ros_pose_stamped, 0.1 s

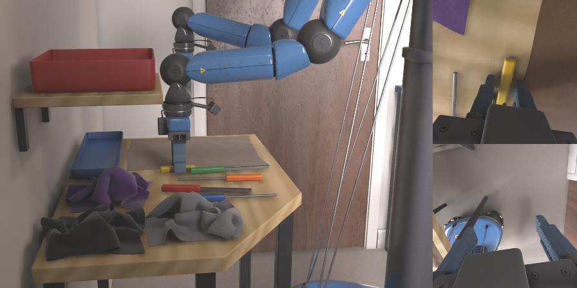R 507 -386 106, 0 0 -100, 0 -100 0, 94. L 565 139 16, 0 0 -100, 1 -100 0, 34. Base. Camera 638 1354 402, -13 -96 -27, -99 13 0
right_pose: {position: {x: 0.5074, y: -0.3864, z: 0.1060}, orientation: {x: -1.000, y: 0.000, z: 0.000, w: 0.000}}
right_gripper: {position: 0.0940}
left_pose: {position: {x: 0.5647, y: 0.1389, z: 0.0160}, orientation: {x: -1.000, y: -0.003, z: 0.000, w: 0.001}}
left_gripper: {position: 0.0336}
base: {forward: 0.0000, left: 0.0000, turn_left: 0.000}

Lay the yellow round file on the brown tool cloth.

right_pose: {position: {x: 0.5075, y: -0.3865, z: 0.1057}, orientation: {x: -1.000, y: 0.000, z: 0.000, w: 0.000}}
left_pose: {position: {x: 0.5645, y: 0.1389, z: 0.0160}, orientation: {x: -1.000, y: -0.002, z: 0.000, w: 0.001}}
left_gripper: {position: 0.0286}
